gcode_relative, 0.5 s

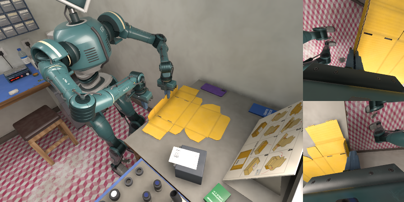R 360 -21 94, 1 11 -99, -99 14 0, 0. L 413 160 46, 0 -1 -100, 99 -14 0, 3. Base. Camera 792 -579 729, -43 63 -65, 87 47 -12

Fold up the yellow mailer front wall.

T1 G91 G1 X-6.4 Y0.4 Z-0.5
T2 G91 G1 X-2.4 Y-0.8 Z-7.4 A0.0 B0.0 C0.5 S2.4
